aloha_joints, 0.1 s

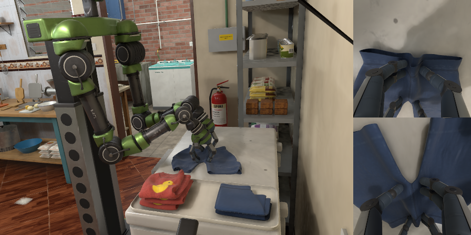R joints -28 5 110 -11 -77 -154, 500 -6 18, -1 12 -99, -100 -5 1, 34, tips 0 -27 145, 12 24 146, -12 23 146. L joints -16 -2 119 -10 -78 -158, 488 115 19, 1 -9 -100, 99 10 0, 26, tips 0 24 145, 12 -18 145, -12 -20 146. Torso joints 605. Base. Camera 791 -1122 598, -32 90 -30, 95 31 -9
[-0.273, -0.031, 2.069, -0.179, -1.359, -2.756, 0.20, 0.000, 0.024, 0.145, 0.012, -0.018, 0.145, -0.012, -0.020, 0.146, -0.485, 0.092, 1.926, -0.191, -1.343, -2.689, 0.27, 0.000, -0.027, 0.145, 0.012, 0.024, 0.146, -0.012, 0.023, 0.146, 0.605, 0.000, 0.000, 0.000]

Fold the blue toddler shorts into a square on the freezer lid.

[-0.275, -0.025, 2.088, -0.178, -1.381, -2.760, 0.21, 0.000, 0.023, 0.145, 0.012, -0.018, 0.146, -0.012, -0.019, 0.146, -0.487, 0.096, 1.948, -0.191, -1.366, -2.692, 0.27, 0.000, -0.027, 0.145, 0.012, 0.024, 0.146, -0.012, 0.023, 0.146, 0.605, 0.000, 0.000, 0.000]
